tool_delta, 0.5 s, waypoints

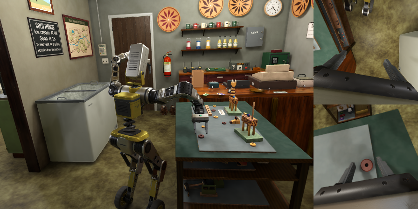R 271 583 1192, -3 79 -61, -100 0 6, 63. L -131 266 1908, 0 100 0, -86 0 52, 110. Base. Camera 635, -1 30 95, 100 5 0

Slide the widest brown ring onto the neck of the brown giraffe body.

R486499519499500500500 L500500500 B500500500
